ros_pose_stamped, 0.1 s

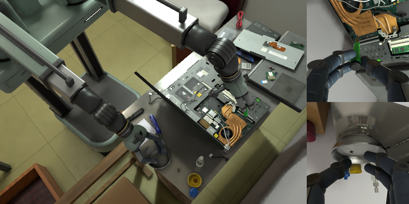R 681 -124 36, 70 10 -71, -15 99 -1, 20, tips 0 -19 146, 12 18 147, -12 18 147. L 826 172 134, 43 14 -89, -74 62 -27, 6, tips 0 11 145, 12 -11 146, -12 -13 146. Camera 864 -259 828, -36 32 -87, 78 62 -10
right_pose: {position: {x: 0.6812, y: -0.1240, z: 0.0363}, orientation: {x: -0.070, y: 0.921, z: 0.025, w: 0.383}}
right_gripper: {position: 0.0198}
right_thumb: {thumb_x: 0.0000, thumb_y: -0.0190, thumb_z: 0.1457}
right_index: {index_x: 0.0115, index_y: 0.0178, index_z: 0.1467}
right_middle: {middle_x: -0.0115, middle_y: 0.0180, middle_z: 0.1469}
left_pose: {position: {x: 0.8262, y: 0.1721, z: 0.1337}, orientation: {x: -0.436, y: 0.869, z: -0.037, w: 0.230}}
left_gripper: {position: 0.0064}
left_thumb: {thumb_x: 0.0000, thumb_y: 0.0113, thumb_z: 0.1455}
left_index: {index_x: 0.0115, index_y: -0.0111, index_z: 0.1463}
left_middle: {middle_x: -0.0115, middle_y: -0.0135, middle_z: 0.1463}

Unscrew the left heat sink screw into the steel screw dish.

right_pose: {position: {x: 0.6813, y: -0.1240, z: 0.0362}, orientation: {x: -0.070, y: 0.921, z: 0.025, w: 0.383}}
right_thumb: {thumb_x: 0.0000, thumb_y: -0.0191, thumb_z: 0.1457}
right_index: {index_x: 0.0115, index_y: 0.0177, index_z: 0.1467}
right_middle: {middle_x: -0.0115, middle_y: 0.0176, middle_z: 0.1469}
left_pose: {position: {x: 0.8276, y: 0.1747, z: 0.1336}, orientation: {x: -0.123, y: 0.959, z: -0.019, w: 0.254}}
left_gripper: {position: 0.0000}
left_thumb: {thumb_x: 0.0000, thumb_y: -0.0040, thumb_z: 0.1384}
left_index: {index_x: 0.0115, index_y: -0.0003, index_z: 0.1423}
left_middle: {middle_x: -0.0115, middle_y: -0.0003, middle_z: 0.1412}
